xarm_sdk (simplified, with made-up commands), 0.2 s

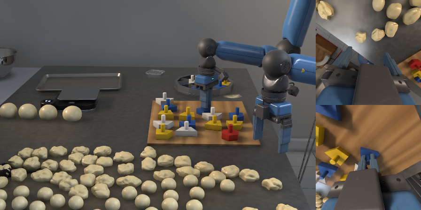R 453 -343 50, 0 0 -100, -91 -40 0, 14. L 591 178 122, 0 0 -100, 0 -100 0, 94. Base. Camera 1429 1077 644, -45 -83 -33, -88 47 0
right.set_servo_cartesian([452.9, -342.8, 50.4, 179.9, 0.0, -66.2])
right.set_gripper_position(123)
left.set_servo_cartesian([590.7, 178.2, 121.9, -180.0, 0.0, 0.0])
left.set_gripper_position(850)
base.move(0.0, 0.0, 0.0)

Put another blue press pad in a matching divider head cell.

right.set_servo_cartesian([453.0, -342.8, 57.1, 179.9, 0.0, -66.2])
right.set_gripper_position(60)
left.set_servo_cartesian([590.8, 178.1, 121.9, -180.0, 0.0, 0.0])
base.move(0.1, 0.1, 0.0)
